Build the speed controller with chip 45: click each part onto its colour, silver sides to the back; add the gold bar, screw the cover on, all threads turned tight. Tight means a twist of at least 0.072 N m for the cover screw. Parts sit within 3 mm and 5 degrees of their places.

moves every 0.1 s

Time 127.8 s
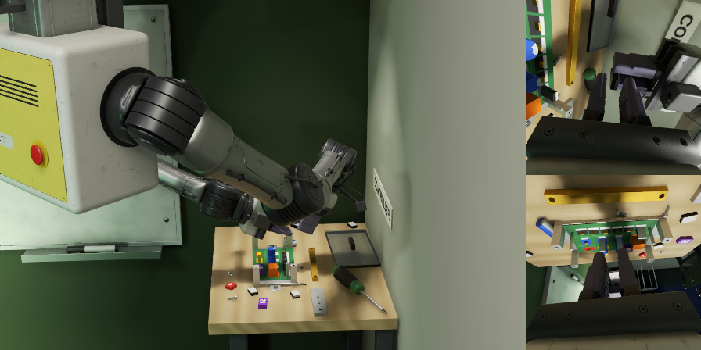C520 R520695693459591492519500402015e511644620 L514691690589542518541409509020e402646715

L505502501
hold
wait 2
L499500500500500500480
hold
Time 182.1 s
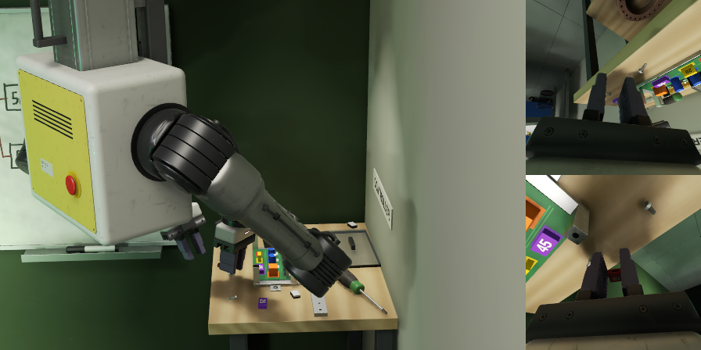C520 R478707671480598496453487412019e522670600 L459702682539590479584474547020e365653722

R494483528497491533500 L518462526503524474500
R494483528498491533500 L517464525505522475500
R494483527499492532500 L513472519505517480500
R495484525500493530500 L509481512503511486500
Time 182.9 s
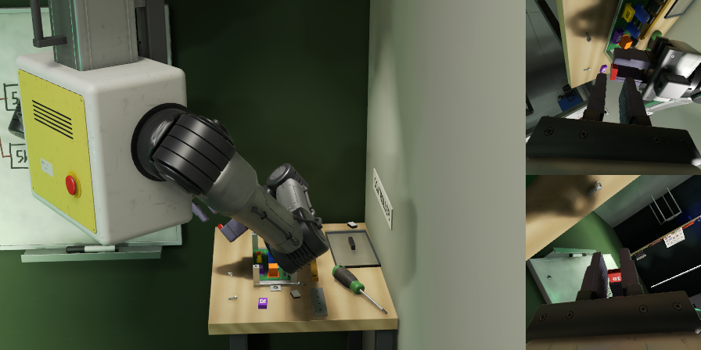C520 R475696689422561485490464407019e513665614 L467686693562571466578439515020e361636729

R500500500
hold
L500501500
L502503498
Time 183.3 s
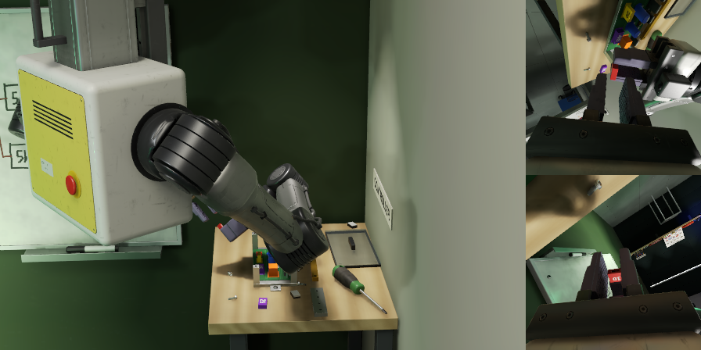C520 R475696689422561485489464407019e513665614 L467686694562571466578439515020e361636729

L505505497
L508508496500500499500
L510510496
L509510495
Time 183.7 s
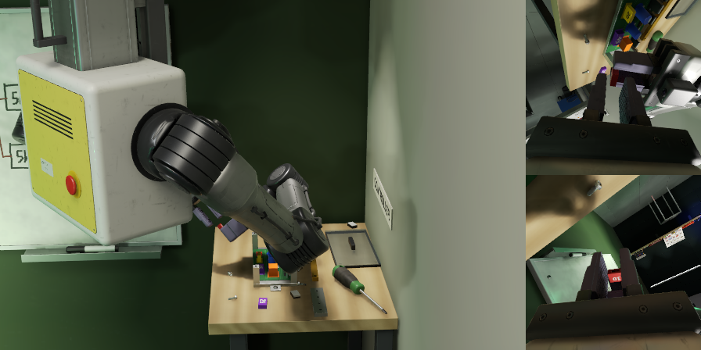C520 R475696689423561485489464407019e513665614 L470689692563570466577438515020e363641728

L507508496
L505505498
L503503499
L502502499
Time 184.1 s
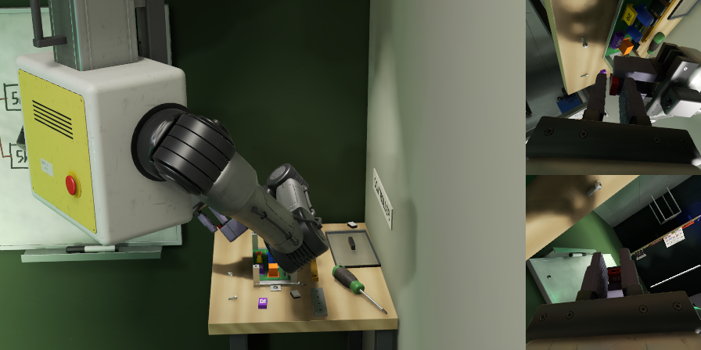C520 R475696689423561485489464407019e513665614 L472691691563570466577438515020e366644727

hold
hold
L499500501500500500480
hold
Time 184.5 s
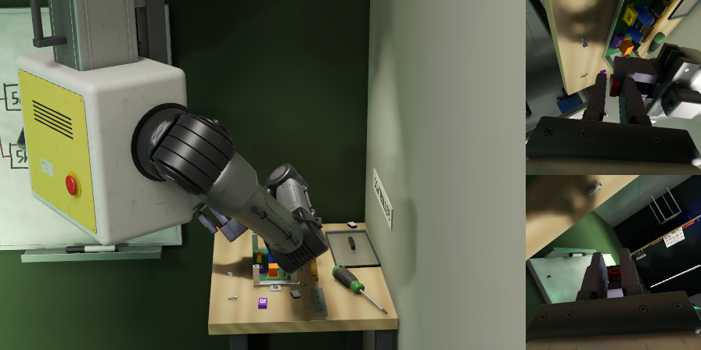C520 R475696689423561485489464407019e513665614 L472691691563570466577438515020e366645727

L500500500
hold
hold
hold
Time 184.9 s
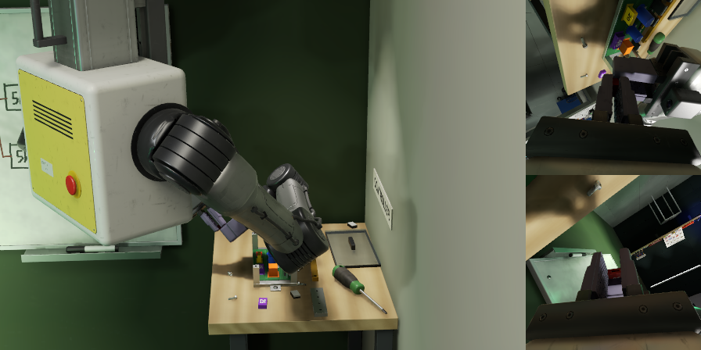C520 R475696689423561485489464407019e513665614 L473691690563570466577438515007e366645727

hold
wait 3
R500500500500500501512
hold
hold
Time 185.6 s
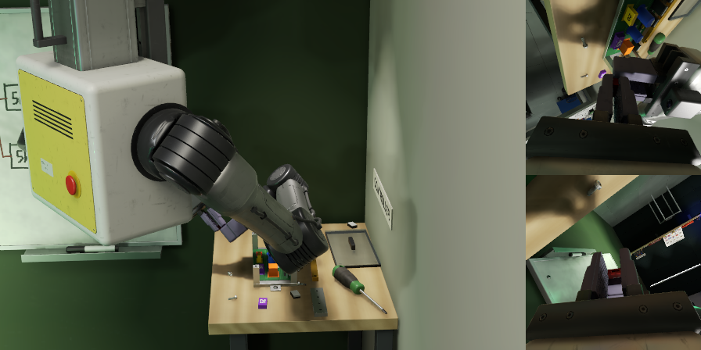C520 R475696689422561485490464407024e513665614 L472691691563570466577438515007e366645727

hold
hold
hold
R502499500 L499498501
R505496501 L497496502
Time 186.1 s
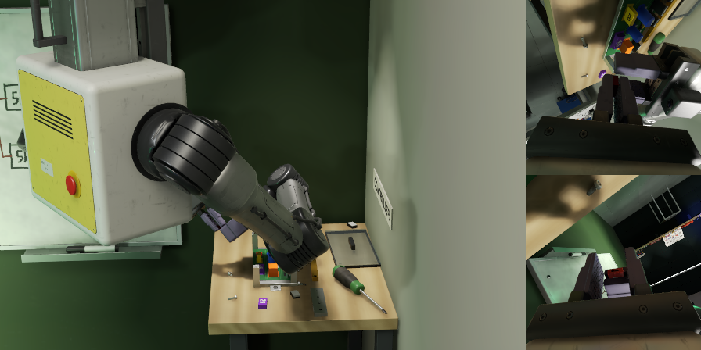C520 R475696689422561485490464407031e513665614 L472691691563570466577438515007e366644727

R510492500 L497495504501500502500
R515489496 L499497507503500505500
R516490485 L508504511506500512500
R513493469 L521514514510500521500
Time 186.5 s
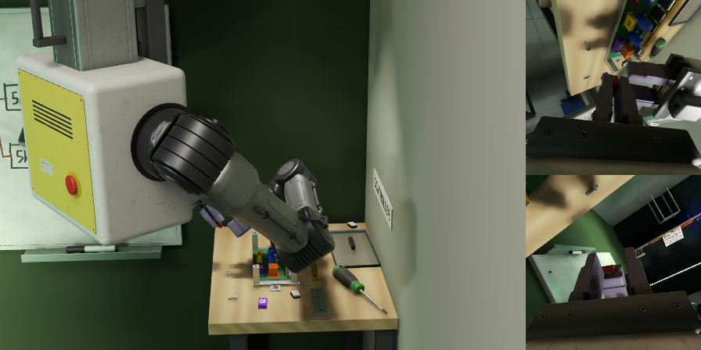C520 R480692687422561485490465407031e517665611 L472691694557576469582444512007e368644728

R510497455500500500500 L531521517513500527500
R509499447 L536525518515500530500
R506500445e519516448 L535525519515500530500
R505500446 L533524518515500528500
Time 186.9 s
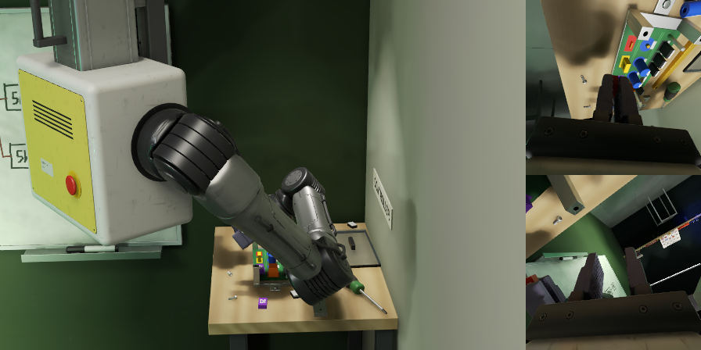C520 R483691666422561486489465407031e524673592 L486700701522597487598478504007e397655729

R504500454 L525522514512500522500
R503501467 L515521508507500514500
R501501482 L506517505504500507500
R499500493 L501512503
